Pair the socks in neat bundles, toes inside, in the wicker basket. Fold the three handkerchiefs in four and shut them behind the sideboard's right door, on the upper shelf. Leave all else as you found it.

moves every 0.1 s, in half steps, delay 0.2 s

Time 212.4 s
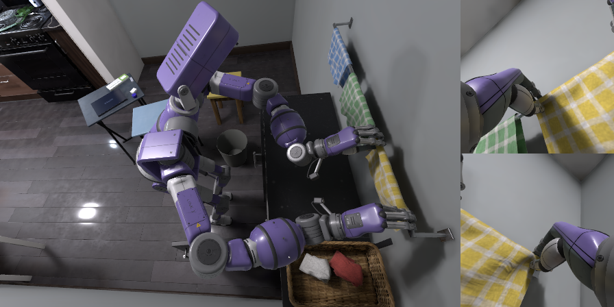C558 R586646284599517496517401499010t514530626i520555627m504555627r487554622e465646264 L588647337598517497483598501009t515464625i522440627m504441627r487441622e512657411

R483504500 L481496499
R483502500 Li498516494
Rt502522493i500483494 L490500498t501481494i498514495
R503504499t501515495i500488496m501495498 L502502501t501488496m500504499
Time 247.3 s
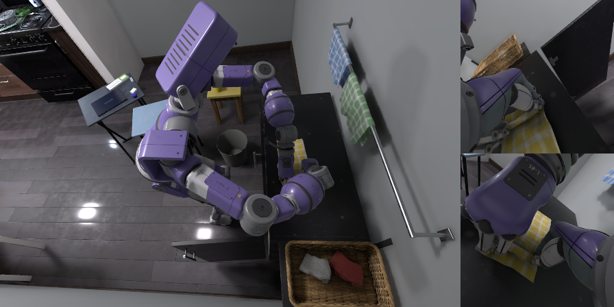C558 R552733355500600501504499600002t515538624i520554625m504557625r487559623e498658292 L527733353500600499504501600000t512457625i522454624m504449626r487453622e513664446

R500498496502500501500i501514500m500511500r501508498
R500498496502500501500t500494500r500505499
R500500496t500499500i500501500
R500500496r500502500
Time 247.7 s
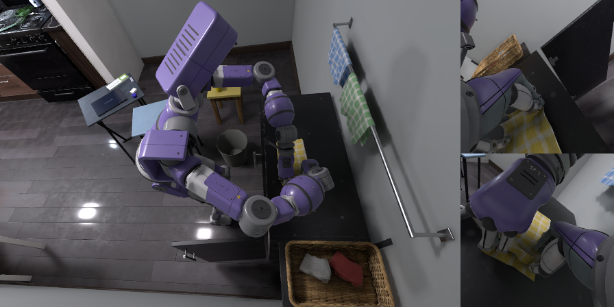C558 R552732355500600502504498600034t515522624i521572625m504571625r488570622e497659291 L527733353500600499504501600000t512457625i522454624m504449626r487453622e513664446

R500500496502500501500
hold
R499500497503500499500
R500498496
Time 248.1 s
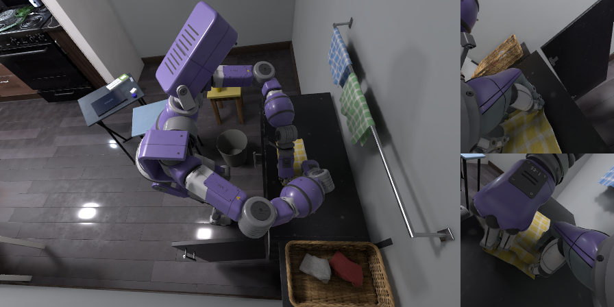C558 R552732354500600503504497600034t515522624i521572626m504572625r488572622e497659290 L527733353500600499504501600000t512457625i522454624m504449626r487453622e513664446

hold
R501500496502500501500
R500498496
R500494496502500501500
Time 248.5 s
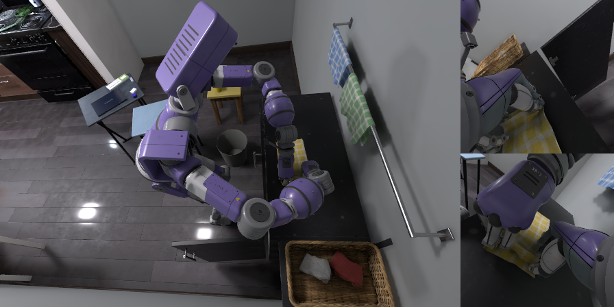C558 R552732353500600505504495600034t515522624i521572626m504572625r488572622e496660290 L527733353500600499504501600000t512457625i522454624m504449626r487453622e513664446

R500488494503500499500
R499488491504500500500
R499488491504500500500
R500488494
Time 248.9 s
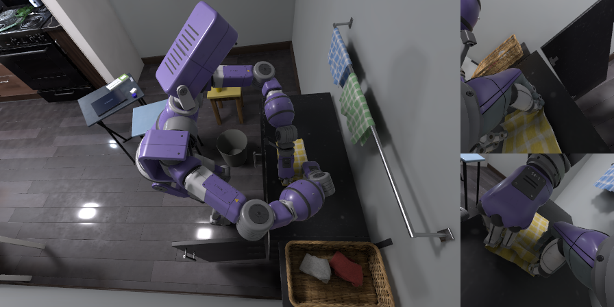C558 R552730352500600507504493600034t515522624i521572626m504572625r488572622e495659288 L527733353500600499504501600000t512457625i522454624m504449626r487453622e513664446

R500488494503500499500
R500492496
hold
hold
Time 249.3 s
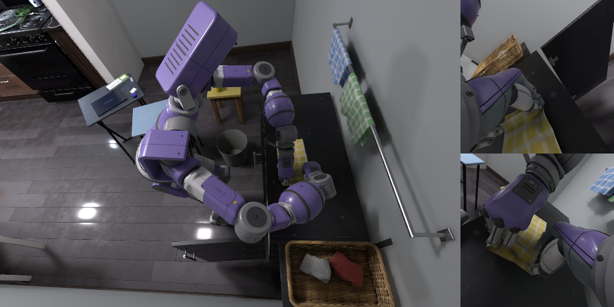C558 R552728350501600509504491600034t515522624i521572626m504572625r488572622e494659287 L527733353500600499504501600000t512457625i522454624m504449626r487453622e513664446

hold
R501502509
R502504516499500502500
R502508516497500501500
R502512511
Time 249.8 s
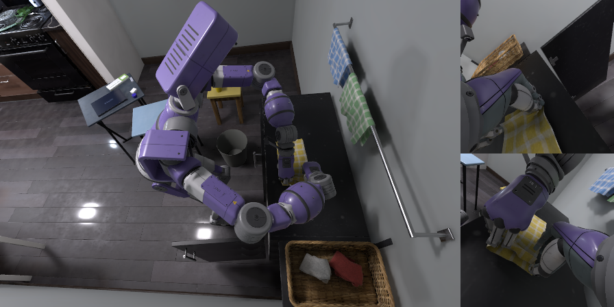C558 R552728352501600509504491600034t515522624i521572626m504572625r488572622e495659288 L527733353500600499504501600000t512457625i522454624m504449626r487453622e513664446

R500516506498500499500e506500507
R500522500e506504507
R501522496
R499520497
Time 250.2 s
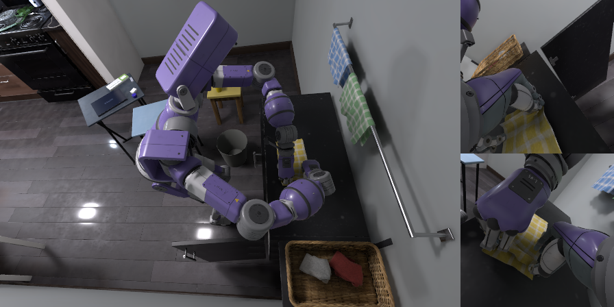C558 R552731354501600507504493600034t515522624i521572626m504572625r488572622e496660290 L527733353500600499504501600000t512457625i522454624m504449626r487453622e513664446

R501510498
L500500500
hold
hold
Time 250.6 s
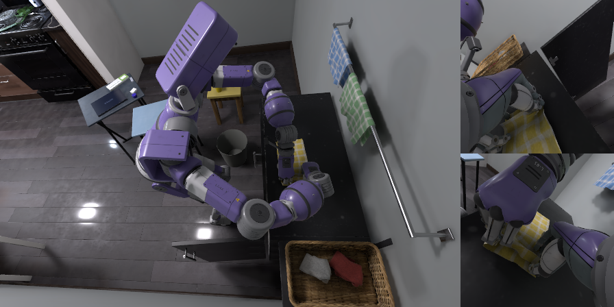C558 R552734353501600507504493600034t515523624i521572626m504572625r488572622e496661290 L527733353500600499504501600000t512457625i522454624m504449626r487453622e513664446

R499506502502498501500t500503501i500494500m500495500r500495500
R499506504
R498506506504500501500t500504500i500494500m500495500r500495500
R498508506504500500500t500505500i500494500m500495500r500495500
R498508506504500500500t500505500i500494500m500495500r500495500
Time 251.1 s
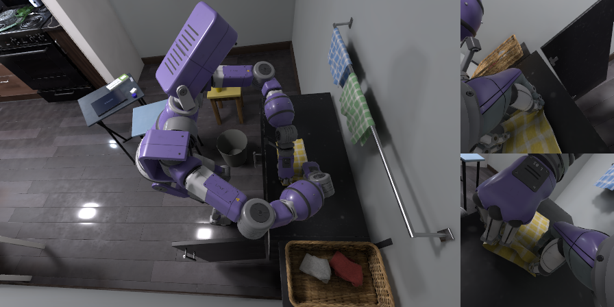C558 R552734354500600508504492600026t515525625i521566626m504567625r488567622e496661290 L527733353500600499504501600000t512457625i522454624m504449626r487453622e513664446

R498508506504500500500t500504500i500494500m500495500r500495500
R500508506t500504500i500494500m500495500r500495500
R500508506504500501500t500504500i500493500m500495500r500495500
R500506506506500502500t500504500i500493500m500495500r500495500
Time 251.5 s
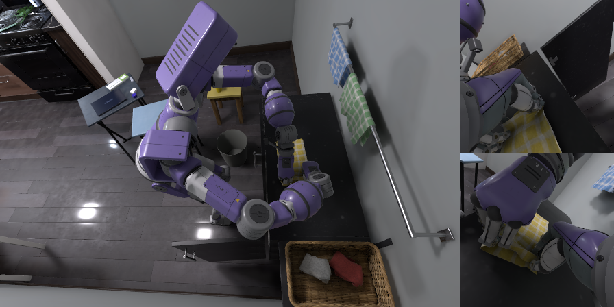C558 R552734355501599510504490599014t515531624i521558626m504560625r488561622e496662290 L527733353500600499504501600000t512457625i522454624m504449626r487453622e513664446

R498506506506500500500t500504500i500493499m500495500r500495500
R498506506506500500500t500504500i500493498m500495500r500495500
R499506504507498498500t500504500m500494499r500495500
R499506504509498499500t500504500m500494500r500495500
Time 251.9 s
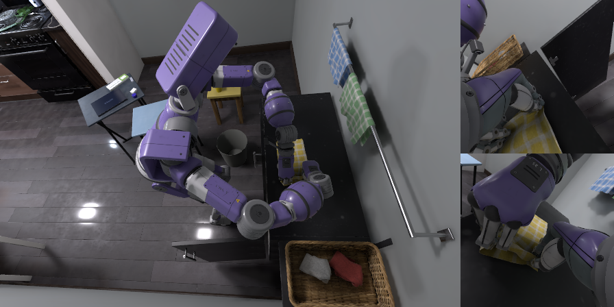C558 R552734356500599514504486599001t515536624i521550625m504554626r488554622e496664290 L527733353500600499504501600000t512457625i522454624m504449626r487453622e513664446

R499508504511500500500m500494500r500494500
Rt501505499m501498499
R499508502t502514496i499491497m501496497
Rt503521492i498487495m501494496
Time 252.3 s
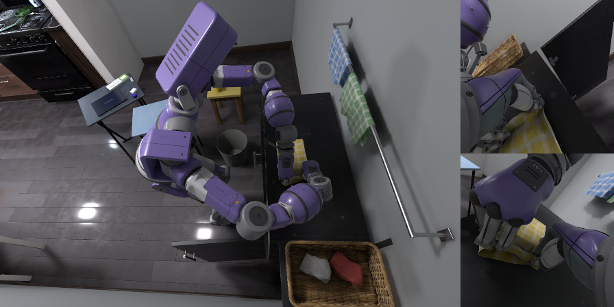C558 R552733357501598520504480598000t515537625i522551626m504550626r488547622e495666290 L527733353500600499504501600000t512457625i522454624m504449626r487453622e513664446

Rt503523491i498485494m500493496
hold
Rt503523491m501494497
Rt504520492
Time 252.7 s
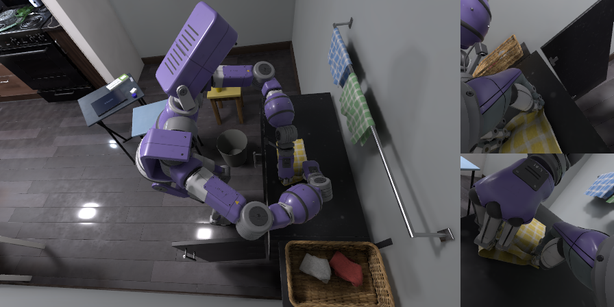C558 R552734357501598520504480598000t513541624i525548625m504547624r488547622e495666290 L527733353500600499504501600000t512457625i522454624m504449626r487453622e513664446

hold
hold
R497498501497500501500 L501496503
R499492504493500502500 L500490504
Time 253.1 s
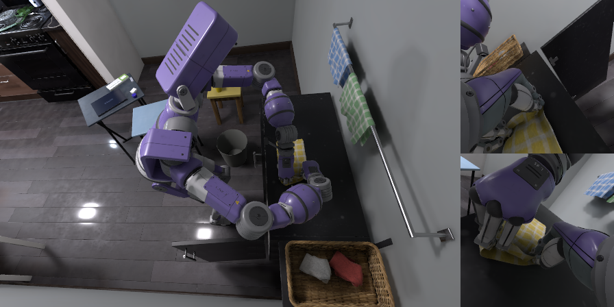C558 R552734357501598520504480598000t513542623i526547625m505548625r488547622e495666290 L527733353500600499504501600000t512457625i522454624m504449626r487453622e513664446

R500484506491500501500 L500484506497500501500
R500480506491500501500 L502484507
R500482506491500501500 L502484507498500499500
R500482504491500501500 L500486506498500499500
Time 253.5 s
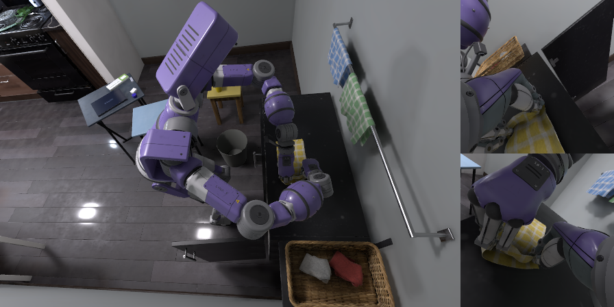C558 R552731358500599514504486599000t513542623i526547625m505548625r488547622e496663290 L527730355500600498504502600000t512457625i522454624m504449626r487453622e513663448

R500486504494500500500e507478503 L500490504497500501500
hold
R502498501
hold
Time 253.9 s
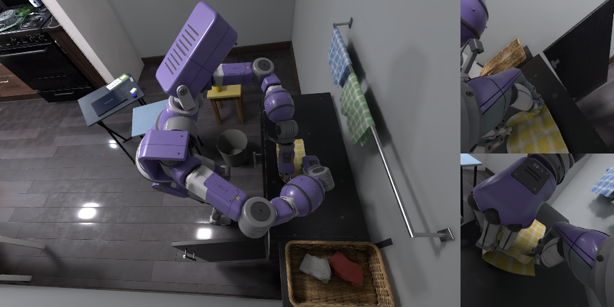C558 R552728359501600510504490599000t513542623i526547625m505548625r488547622e497659291 L527728356499600497504503600000t512457625i522454624m504449626r487453622e512663450

hold
hold
R498510493503500499500 L500508496503500499500
R497518486506500500500 L499518491
R498520482506500500500 L498522489503500499500
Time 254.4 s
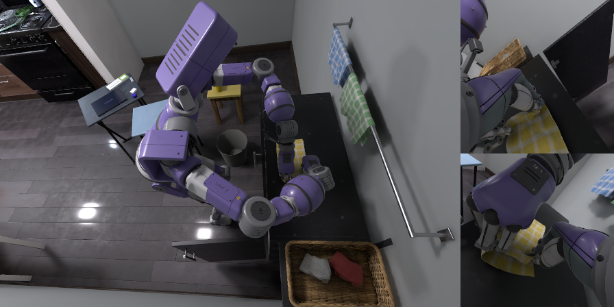C558 R552729358501599511504489599000t513542623i526547625m505548625r488547622e497660290 L527729355500600498504502600000t512457625i522454624m504449626r487453622e513663449

R499518485506500500500 L499522491504500500500
R499510491 L500512496
R497504497
L500500500
